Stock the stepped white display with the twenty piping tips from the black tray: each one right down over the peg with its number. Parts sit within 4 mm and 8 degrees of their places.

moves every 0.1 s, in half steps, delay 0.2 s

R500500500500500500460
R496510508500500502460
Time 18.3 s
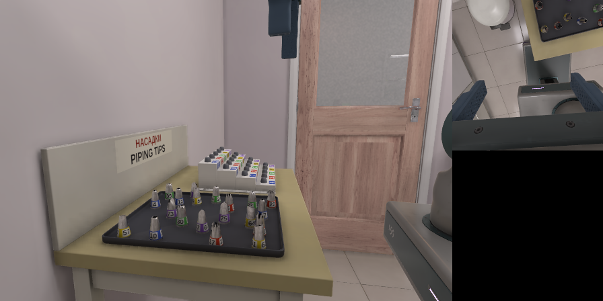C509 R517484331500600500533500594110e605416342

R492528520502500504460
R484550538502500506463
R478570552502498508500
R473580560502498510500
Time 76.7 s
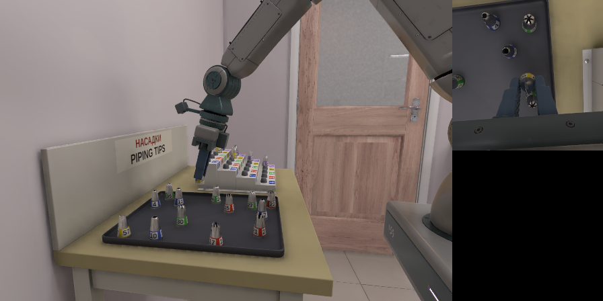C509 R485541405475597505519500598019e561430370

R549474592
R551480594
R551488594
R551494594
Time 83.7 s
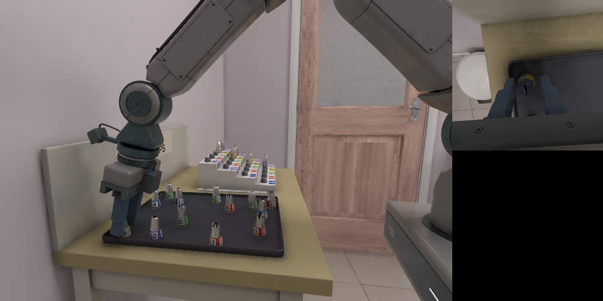C509 R452556361474597505519500598033e536444350

hold
hold
hold
hold
hold
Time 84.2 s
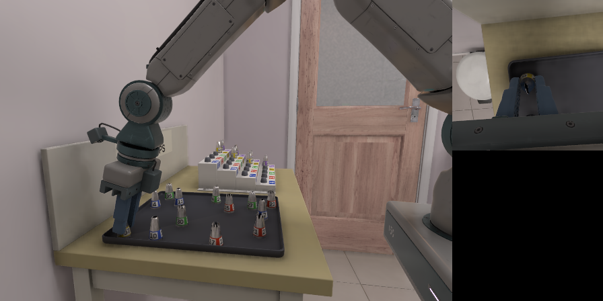C509 R452555361474596505519500598019e536444350

R500488500
R500466500
R512444516
R534434542
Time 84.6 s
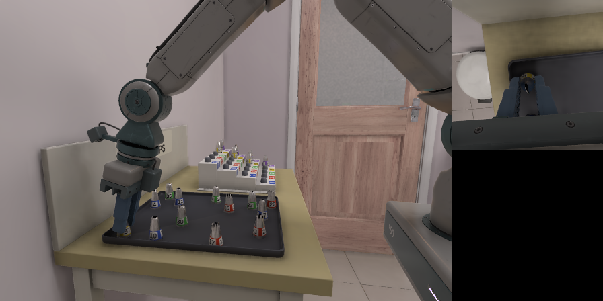C509 R452554361474597505519500598019e536444350

R551440568
R561450583
R565462587
R565470589
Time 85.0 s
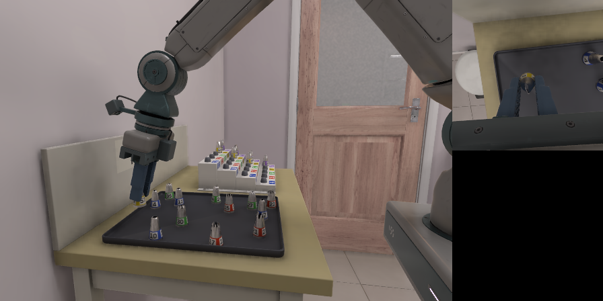C509 R459542370474596505519500598018e545437353

R567474589
R567478591
R567480589
R567484591
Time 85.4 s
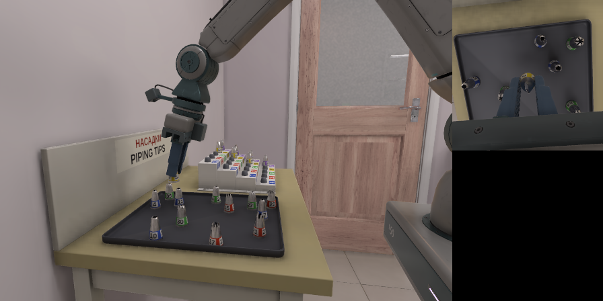C509 R473536388474596505519500598018e556430361

R567488591
R569490591
R569492591
R569494593
